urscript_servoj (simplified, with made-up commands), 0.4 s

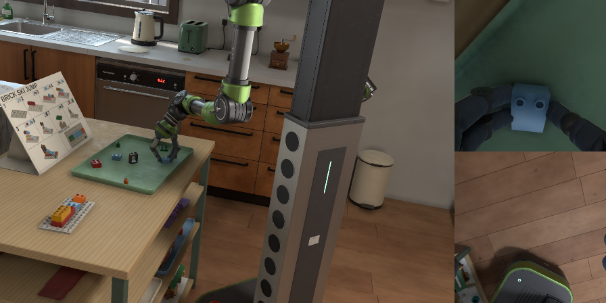R joints 67 4 89 40 -96 81, 307 -571 98, 4 -6 -100, -83 -56 0, 126, tips 0 -75 146, 12 74 147, -12 74 147. L joints -3 -6 88 -40 -80 -88, 421 272 25, 0 0 -100, 14 99 0, 25, tips 0 21 144, 12 -22 147, -12 -22 146. Torso joints 771. Base. Camera -1173 1130 814, 75 -54 -38, -54 -83 12
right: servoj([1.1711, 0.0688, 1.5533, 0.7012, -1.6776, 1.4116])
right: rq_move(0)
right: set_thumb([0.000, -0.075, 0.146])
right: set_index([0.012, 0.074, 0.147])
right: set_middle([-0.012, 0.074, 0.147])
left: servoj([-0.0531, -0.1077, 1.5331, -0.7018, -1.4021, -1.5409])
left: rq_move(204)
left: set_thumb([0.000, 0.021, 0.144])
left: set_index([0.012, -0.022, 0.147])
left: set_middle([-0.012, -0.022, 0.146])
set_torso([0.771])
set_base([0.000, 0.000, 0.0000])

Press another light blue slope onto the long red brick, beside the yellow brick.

left: servoj([-0.0356, -0.1406, 1.6794, -0.7095, -1.5455, -1.4854])
left: rq_move(234)
left: set_thumb([0.000, -0.001, 0.136])
left: set_index([0.012, -0.003, 0.140])
left: set_middle([-0.012, -0.003, 0.139])
set_base([0.000, 0.000, 0.0001])
